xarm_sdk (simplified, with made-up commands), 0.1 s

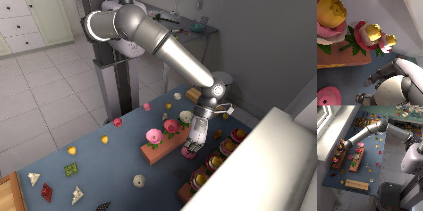R 608 -140 95, -14 -9 -99, 56 -83 0, 7, tips 12 25 105, 13 53 105, 6 37 62, -8 34 55. Base. Camera 723 -423 549, -51 50 -70, 66 75 6
arm.set_servo_cartesian([608.3, -140.2, 94.6, -179.7, 9.9, 34.2])
arm.set_gripper_position(76)
arm.move_thumb(12.2, 25.1, 104.6)
arm.move_index(12.7, 53.2, 105.5)
arm.move_middle(5.6, 36.7, 62.3)
arm.move_ring(-8.3, 33.9, 55.2)
base.move(0.0, 0.0, 0.0)

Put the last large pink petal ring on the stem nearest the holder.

arm.set_servo_cartesian([613.1, -139.1, 45.5, -179.9, 9.8, 34.0])
arm.move_thumb(12.4, 25.5, 104.6)
arm.move_index(12.6, 53.3, 105.4)
arm.move_middle(5.5, 36.7, 62.4)
arm.move_ring(-8.3, 34.0, 54.5)
